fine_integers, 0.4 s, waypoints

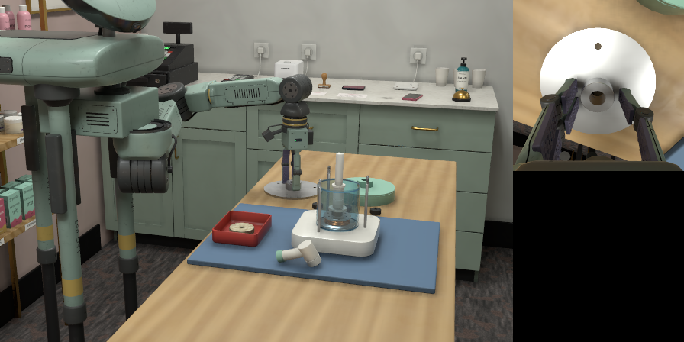R 512 308 29, -1 0 -100, 44 -90 -1, 54. Base. Camera 879 -1408 564, -25 93 -28, 96 26 0
51158,30754,2870,-30542,-7068,101,5367,0,0,0

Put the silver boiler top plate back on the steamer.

51134,30804,2666,-30535,-7081,87,2763,0,2,0
